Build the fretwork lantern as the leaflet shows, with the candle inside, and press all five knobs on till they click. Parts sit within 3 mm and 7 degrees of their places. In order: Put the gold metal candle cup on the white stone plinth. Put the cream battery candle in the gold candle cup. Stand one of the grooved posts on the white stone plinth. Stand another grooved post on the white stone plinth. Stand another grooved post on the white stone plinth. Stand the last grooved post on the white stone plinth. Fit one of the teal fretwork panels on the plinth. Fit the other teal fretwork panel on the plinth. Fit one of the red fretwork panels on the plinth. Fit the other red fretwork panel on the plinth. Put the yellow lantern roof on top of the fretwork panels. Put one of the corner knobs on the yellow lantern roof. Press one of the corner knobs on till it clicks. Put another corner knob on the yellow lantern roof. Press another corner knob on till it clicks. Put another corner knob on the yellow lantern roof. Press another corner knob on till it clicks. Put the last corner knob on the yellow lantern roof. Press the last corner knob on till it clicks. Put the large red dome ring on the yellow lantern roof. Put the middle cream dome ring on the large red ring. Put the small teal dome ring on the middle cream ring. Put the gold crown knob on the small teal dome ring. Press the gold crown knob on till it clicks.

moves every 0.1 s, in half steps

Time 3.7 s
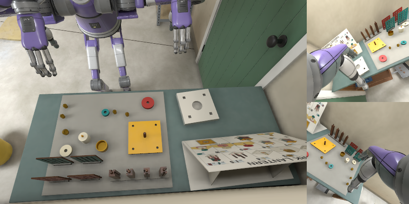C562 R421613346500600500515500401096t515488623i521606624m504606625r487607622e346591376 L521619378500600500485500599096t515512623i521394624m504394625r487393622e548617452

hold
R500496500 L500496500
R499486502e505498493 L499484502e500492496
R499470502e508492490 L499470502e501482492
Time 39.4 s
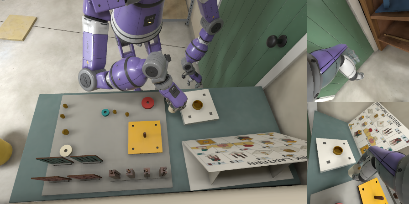C562 R528664332498600502581503441020t515522624i515569625m506545563r490543556e444652354 L579776431492600502403492524040t515481624i521426625m504426625r488425622e580658453

R607504538
R601508536500500500500
R592512531500498500500e579494499
R570518523t503516496e551486490
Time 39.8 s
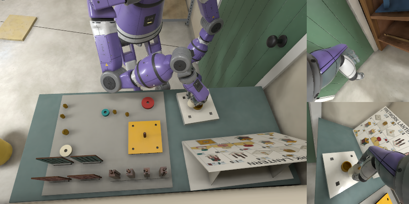C562 R549666340497600502581504441020t515522624i515569625m506545563r490543556e465653354 L578777431492600502403492524040t515481624i521426625m504426625r488425622e580658453

R543520514e525492493
R520516506e510498500
hold
hold
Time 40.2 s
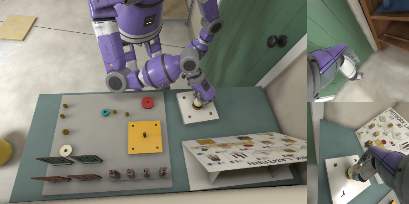C562 R555669341497600502581504441020t517522624i515569625m506545563r490543556e468651354 L579776431492600502403492524040t515481624i521426625m504426625r488425622e580658453

Rt500515496
R500500500
hold
hold
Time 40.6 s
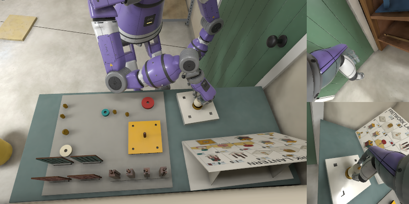C562 R555669341497600502581503441020t516522624i515569625m506545563r490543556e468652354 L579776431492600502403492524040t515481624i521426625m504426625r488425622e580658453

R500504500496502499500
R500506500495502497500
R500508500
R500508498
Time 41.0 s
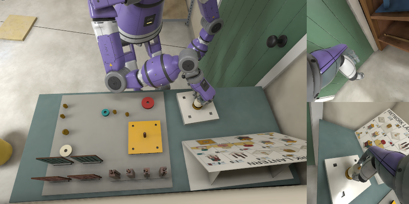C562 R555670341499600500581501441020t516522624i515569625m506545563r490543556e467652354 L579777431492600502403492524040t515481624i521426625m504426625r488425622e580658453

R500510500
R500510500
R500510500
R500512500
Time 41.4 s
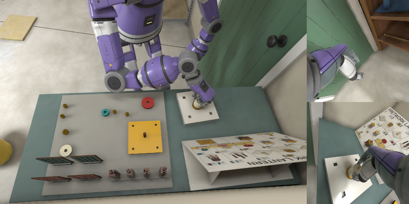C562 R555672341499600500581501441020t516522624i515569625m506545563r490543556e466653355 L579777431492600502403492524040t515481624i521426625m504426625r488425622e580658453

R500512500
R500512500
R500512500
R500512500
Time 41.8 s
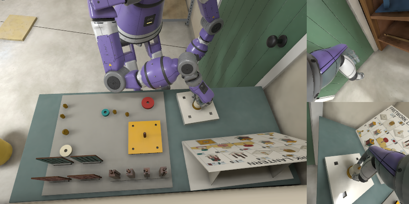C562 R555674341499600500581501441020t516522624i515569625m506545563r490543556e466654356 L579777431492600502403492524040t515481624i521426625m504426625r488425622e580658453

R500512500
R500510500
hold
hold
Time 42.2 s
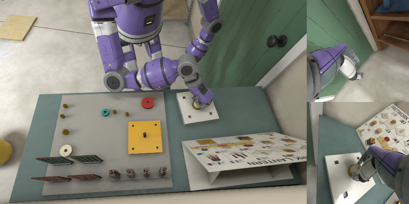C562 R555676341499600500581501441020t516522624i515569625m506545563r490543556e465654356 L579776431492600502403492524040t515481624i521426625m504426625r488425622e580658453

Rt500512498i501489497
Rt500504499i500496499
Rt500499500i500501500
Rt500499500
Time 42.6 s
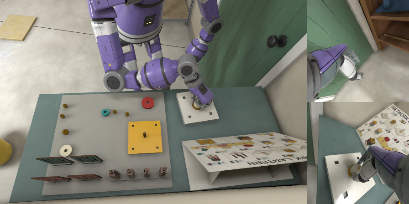C562 R555676341499600500581501441023t515520624i515570625m506545563r490543556e465654356 L579777431492600502403492524040t515481624i521426625m504426625r488425622e580658453

Rt500498500i500502500
Rt500498500i500502500
Rt500495500i500507500m500500502r500499501
Rt500494500i500508500m500499505r500499505
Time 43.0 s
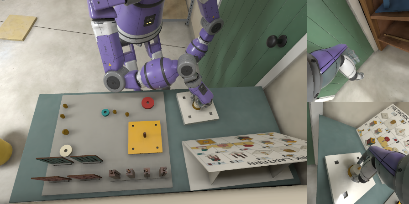C562 R555676341499600500581501441029t515517624i515575625m506545564r490542557e465654356 L579777431492600502403492524040t515481624i521426625m504426625r488425622e580658453

Rt500497500m500498507r500498506
Rt500499500i500502500m500499507r500498506
R500496500m500500506r500499505
R500472500
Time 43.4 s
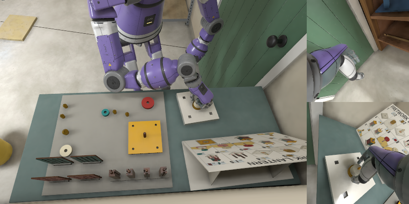C562 R555676341499600500581501441032t515514624i515579625m506543573r490540565e465654356 L579777431492600502403492524040t515481624i521426625m504426625r488425622e580658453

R497446496
R478432482500506500500r500500501
R458430461500514500500
R438438443500522500500
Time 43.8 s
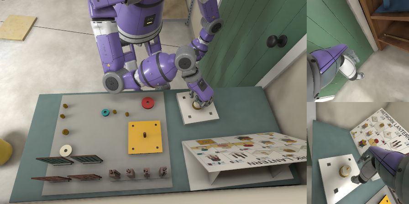C562 R549662336499600500577500436032t515514624i515579625m506544574r490540566e466651352 L579777431492600502403492524040t515481624i521426625m504426625r488425622e580658453

R428448432500524500500
R421458428500524502500e452478471
R420462426500524502500
R420464426500524500500
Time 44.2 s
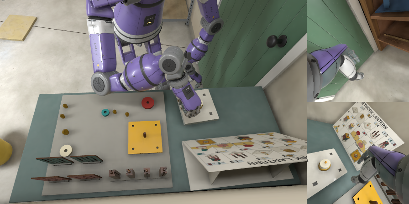C562 R533653321499600500564501423032t515514624i515579625m506544574r490540566e457647347 L579776431492600502403492524040t515481624i521426625m504426625r488425622e580658453

R418466426498526500500
R418470426498526500500
R418472424500524500500
R418476424500524500500
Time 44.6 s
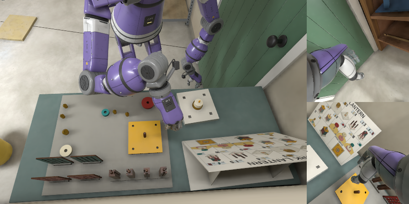C562 R516647305500600500549500413032t515514624i515579625m506544574r490540566e446643344 L579777431492600502403492524040t515481624i521426625m504426625r488425622e580658453

R418478424500524500500
R418482424500526500500
R418484422498524500500
R418486424498524500500
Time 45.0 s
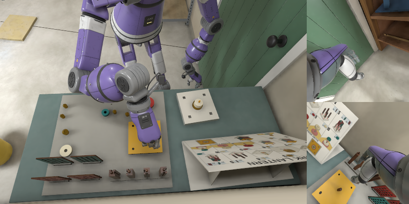C562 R498643289500600500533500406032t515514624i515579625m506544574r490540566e438639342 L579777431492600502403492524040t515481624i521426625m504426625r488425622e580658453

R416488423498526500500
R414492423500526500500
R416496423500524500500
R423500429498522500500
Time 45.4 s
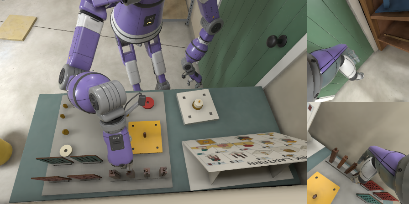C562 R481642274500600501516501401032t515514624i515579625m506544574r490540566e431634341 L579776431492600502403492524040t515481624i521426625m504426625r488425622e580658453

R430502434498520500500
R445504449498514500500
R460504463
R478504480
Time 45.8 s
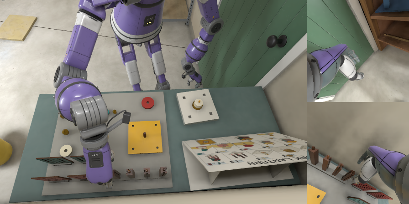C562 R470642264500600500508500400032t515514624i515579625m506544574r490540566e429631340 L579776431492600502403492524040t515481624i521426625m504426625r488425622e580658453

Re492494500
hold
hold
R502514502500502500500t500503500i500497500
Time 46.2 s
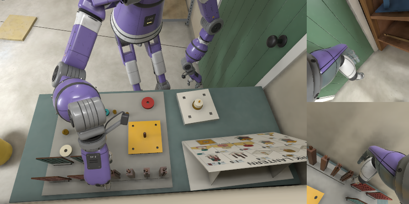C562 R470642263500600499508499400032t515514624i515579625m506544574r490540566e427631340 L579776431492600502403492524040t515481624i521426625m504426625r488425622e580658453

R500528502t500505500i500495500
R500538502i500495500
R500540502t500504500i500495500
R500540502t500504500i500495500
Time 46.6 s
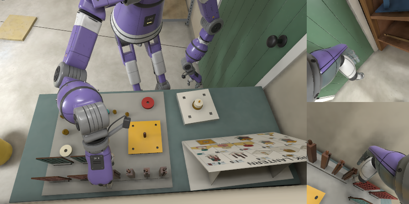C562 R470650264500600500507500400024t515520624i515573625m506544574r490540566e427634342 L579776431492600502403492524040t515481624i521426625m504426625r488425622e580658453

R500536500
R500526500t500503500
R500520500t500503500i501495499
R500512500t499500500i500499500
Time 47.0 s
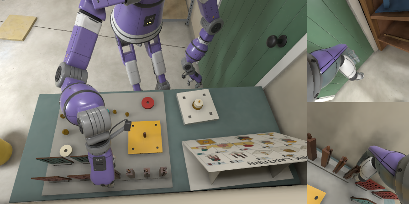C562 R470656264500600500507500400018t516523624i516568625m506544574r490540566e426636344 L579776431492600502403492524040t515481624i521426625m504426625r488425622e580658453

Rt500502500i500497500
Rt499500500i499502500
Rt500501500
Rt500502500i500497500
Rt500505500
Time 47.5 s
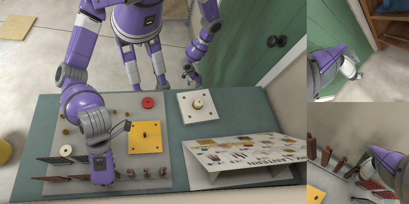C562 R470656264500600500507500400016t515525624i515568625m506544574r490540566e426636344 L579776431492600502403492524040t515481624i521426625m504426625r488425622e580658453

Ri500496500
Rt500504500i500495500
Rt500504500
Rt500504500i500495500
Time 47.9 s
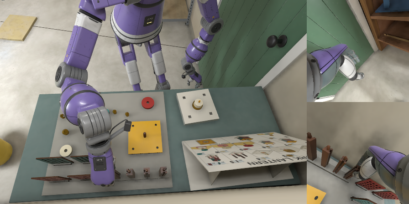C562 R470656264500600500507500400009t515530624i515563626m506544574r490540566e426636344 L579777431492600502403492524040t515481624i521426625m504426625r488425622e580658453

Rt500499500
Rt500503499i501495499
Rt501509497i502491497m500500497r500500497
Rt501514496i502489496
R500498500m500500497r500500497
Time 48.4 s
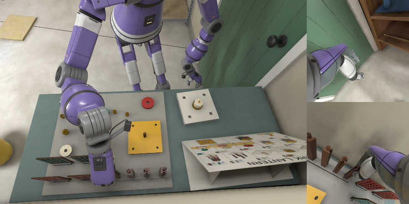C562 R470656264500600500507500400007t515530624i516560625m506544572r490540564e426636344 L579777431492600502403492524040t515481624i521426625m504426625r488425622e580658453

R500494500i501488496m500500497r500500497
R500486500m500500497
R500474500m500500497r500500497
R500464500
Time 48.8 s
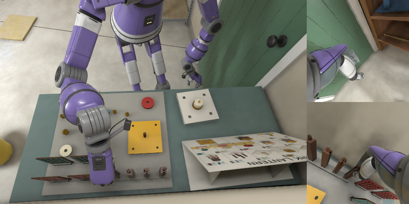C562 R470653264500600499507500400007t515531624i516560625m507544568r490540560e427635343 L579776431492600502403492524040t515481624i521426625m504426625r488425622e580658453

R500474500m500500497r500501497
hold
Rm500500497r500501498
hold
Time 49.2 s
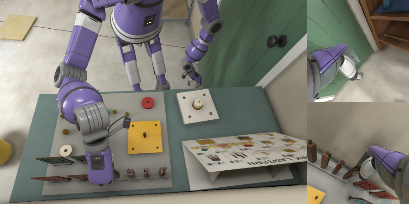C562 R470650264500600500507500400007t515531624i516560625m507544564r490541557e427634342 L579777431492600502403492524040t515481624i521426625m504426625r488425622e580658453

R500498502
R507484513500496500500t502513496m500501498r500501499
R516470528500488500500
R532466549500478500500
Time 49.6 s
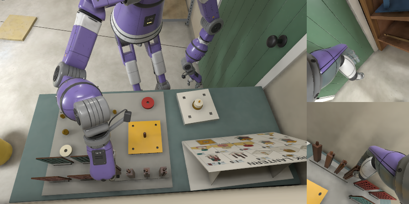C562 R472646268500600499513499401007t515531624i515561625m507545562r490542556e426633342 L579776431492600502403492524040t515481624i521426625m504426625r488425622e580658453

R545472565502468500500
R557480573502462500500
R558484570500462500500
R563490571502462500500
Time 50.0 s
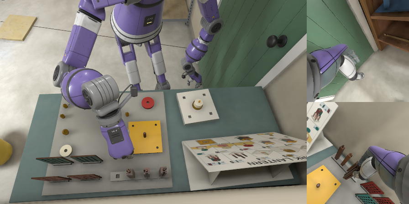C562 R484641282500600499538499407007t516531624i515561625m507545562r490542556e425635344 L579777431492600502403492524040t515481624i521426625m504426625r488425622e580658453

R567494571502460500500
R570496568502460500500
R572496566502462500500
R571498562502464500500
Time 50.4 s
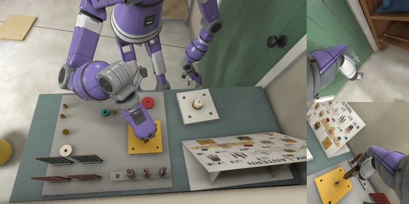C562 R498641296500600500562500421007t516531624i515561625m507545562r490542556e429637343 L579776431492600502403492524040t515481624i521426625m504426625r488425622e580658453

R575500561500462500500
R576500557500462498500
R578500556502462498500
R580502554502462500500
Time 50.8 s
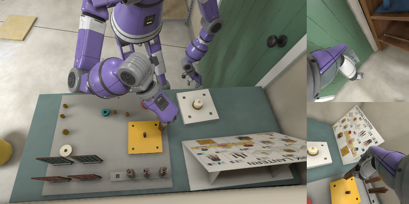C562 R514641308500600500581500441007t516531624i515561625m507545562r490542556e438638342 L579776431492600502403492524040t515481624i521426625m504426625r488425622e580658453

R579504552500462500500
R582504547500460498500
R584504547502460498500
R584506543502462500500
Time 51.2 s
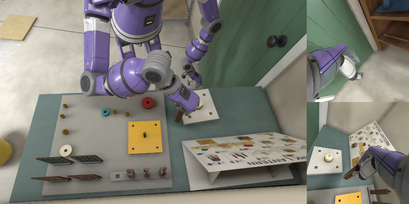C562 R532642318500600500594500466007t516531624i515561625m507545562r490542556e450639339 L579776431492600502403492524040t515481624i521426625m504426625r488425622e580658453

R586506543500462500500
R584508537500464498500
R586510534500462498500
R590512532500462498500
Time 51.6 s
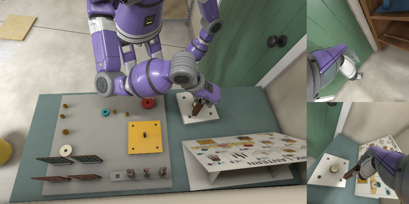C562 R549644326500600500600500493007t516531624i515561625m507545562r490542556e464637339 L579776431492600502403492524040t515481624i521426625m504426625r488425622e580658453

R589514530500462498500e566476495
R584518524502464500500e558470493
R570520517500472500500e551474498
R553522510500482498500t501512497i502488496r500501500
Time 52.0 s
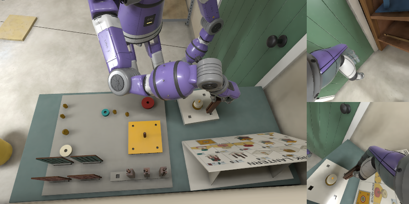C562 R566648331500600501599500516007t516531624i515561625m507545562r490542556e477631338 L579776431492600502403492524040t515481624i521426625m504426625r488425622e580658453

R532520506500492498500
R517514503
R508508500
hold
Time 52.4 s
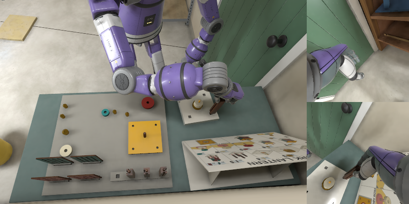C562 R570650331500600501598500518007t516531624i516561625m507545562r490543556e481631339 L579776431492600502403492524040t515481624i521426625m504426625r488425622e580658453

hold
hold
R500502500
R498504500
R498506500
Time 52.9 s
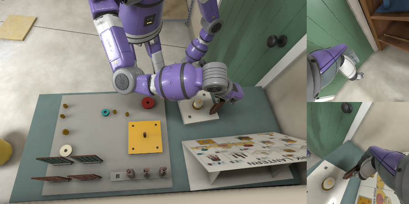C562 R569651331500600501598500518007t516531624i516561625m507545562r490543556e480632339 L579777431492600502403492524040t515481624i521426625m504426625r488425622e580658453

R500506500
R500508502
R500508502
R500508500
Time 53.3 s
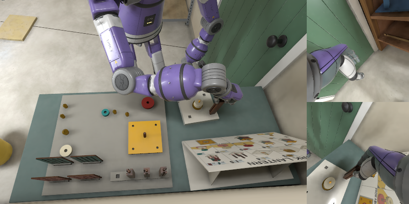C562 R569652331500600501598500518007t516531624i516561625m507545562r490543556e480632340 L579777431492600502403492524040t515481624i521426625m504426625r488425622e580658453

R500510500
R500512500
R500512500
R500510500
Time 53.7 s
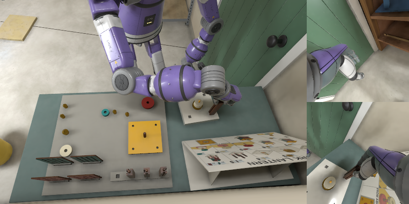C562 R569654331500600501598500518007t516531624i516561625m507545562r490543556e480633340 L579777431492600502403492524040t515481624i521426625m504426625r488425622e580658453

hold
hold
Rt501511497i502490497
Rt500504499i501496499
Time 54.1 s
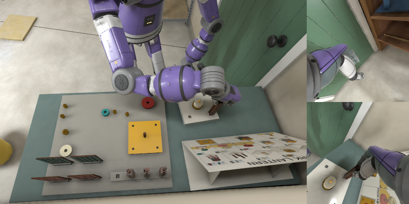C562 R569655331500600501598500518007t516531624i516561625m507545562r490543556e480634340 L579776431492600502403492524040t515481624i521426625m504426625r488425622e580658453

Rt500499500i500501500
Rt500499500
Rt500498500i499501500
Rt500498500i499502500
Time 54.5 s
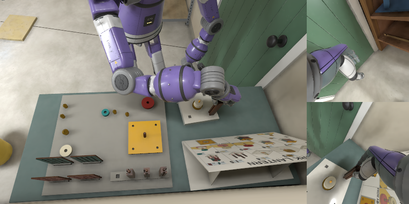C562 R569655331500600501598500518010t515529624i515563625m507545562r490543556e480634340 L579777431492600502403492524040t515481624i521426625m504426625r488425622e580658453

Rt500496500i500505500m500500501
Rt500494500i500507500m500500502r500498504
Rt500496500m500499507r500497506
Rr500497507
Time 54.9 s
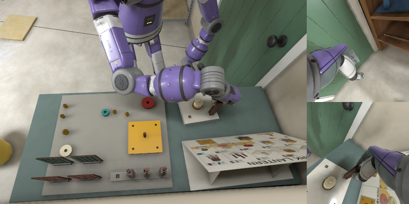C562 R569655331500600501598500518019t515523624i515570625m507544567r490540561e480634340 L579777431492600502403492524040t515481624i521426625m504426625r488425622e580658453

R500498500m499500506r500499506
R500478500m499500505
R500450498m500499504
R490432492500508500500m500500503
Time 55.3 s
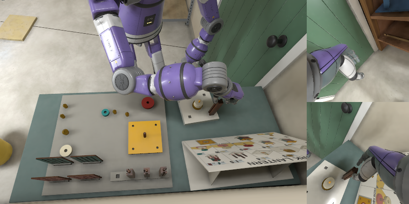C562 R569649331500600500598500518019t515523624i515570626m506543573r490540565e480632339 L579776431492600502403492524040t515481624i521426625m504426625r488425622e580658453

R476430482500520500500
R455446466500532500500e463480475
R440466453500538500500e444488474
R432484446500540500500
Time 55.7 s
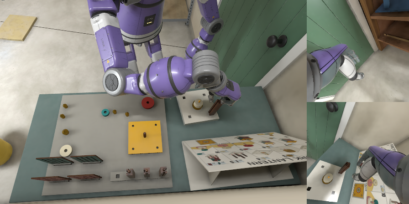C562 R559639323501600500600499494019t515523624i515570626m506544574r490540566e474628335 L578777431492600502403492524040t515481624i521426625m504426625r488425622e580658453

R431492446502538500500
R433496448500538502500e437498488
R430498444500540502500e437494490
R430500444500540500500e442498495
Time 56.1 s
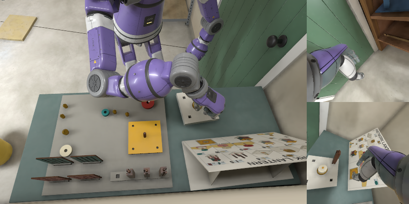C562 R545638312501600500594499467019t515523624i515570626m506544574r490540566e461628332 L579776431492600502403492524040t515481624i521426625m504426625r488425622e580658453

R430502444500540500500
R430502444500540500500
R431502446500538502500
R430504444500540502500
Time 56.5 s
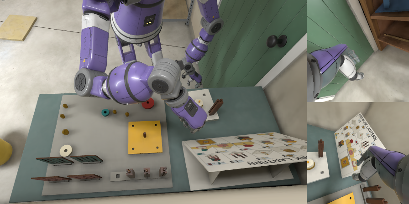C562 R530638301501600501581500441019t515523624i515570626m506544574r490540566e450628333 L579776431492600502403492524040t515481624i521426625m504426625r488425622e580658453

R432506446500540500500
R432506446500538500500
R431506446498538502500
R430506444498540502500
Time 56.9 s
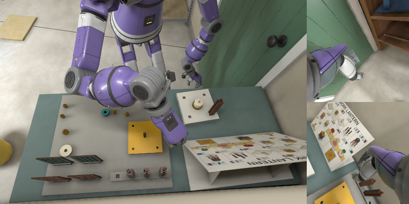C562 R516639289500600500561500421019t515523624i515570626m506544574r490540566e441628334 L579776431492600502403492524040t515481624i521426625m504426625r488425622e580658453

R431508446500540500500
R430506444500540500500
R431508446500540500500
R432508446500540502500
